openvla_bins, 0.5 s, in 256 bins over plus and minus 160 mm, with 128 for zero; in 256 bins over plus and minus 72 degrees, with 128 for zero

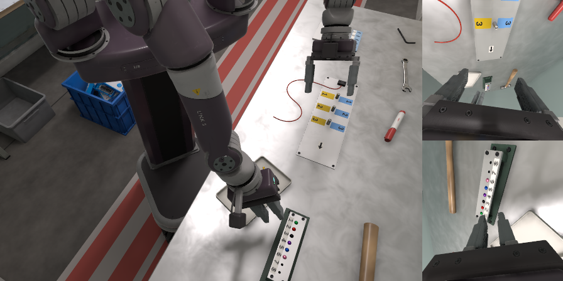R 135 162 636, 51 64 57, -85 31 42, 24. L 307 -133 750, -1 96 27, 81 17 -56, 94. Camera 691, -1 -58 -82

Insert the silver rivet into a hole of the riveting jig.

108 85 181 160 153 207 64 128 128 128 128 128 128 255
